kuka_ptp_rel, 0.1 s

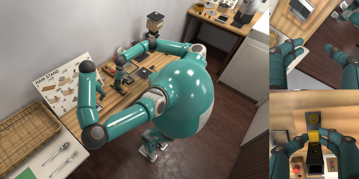R joints 91 14 -70 89 79 -93 1, 375 109 115, -2 1 -100, 1 100 1, 19, tips 0 -19 145, 12 17 146, -12 17 146. L joints -10 104 44 123 -66 99 -102, 294 383 303, 1 0 -100, -79 -61 0, 44, tips 0 31 146, 12 -30 147, -12 -30 147. Torso joints 470. Base. Camera -200 645 1059, 39 -48 -79, -74 -67 4

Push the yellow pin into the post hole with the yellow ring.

R: GRIP(19.6)
R: SET_index({index_x 0.0, index_y 2.3, index_z 0.3})
R: SET_middle({middle_x 0.0, middle_y 2.3, middle_z 0.2})
L: GRIP(43.9)
